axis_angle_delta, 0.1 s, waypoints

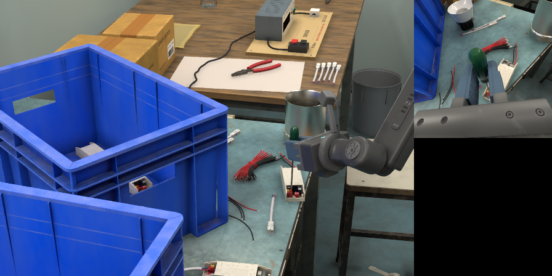R 511 246 122, 72 -60 -33, -64 -77 -1, 17. Camera 343 1440 767, 25 -85 -46, -96 -27 -2

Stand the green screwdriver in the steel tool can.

position: 0.2 -3.0 4.9; rotation: 0.53 0.83 -0.16 0.2; gripper: 0.0
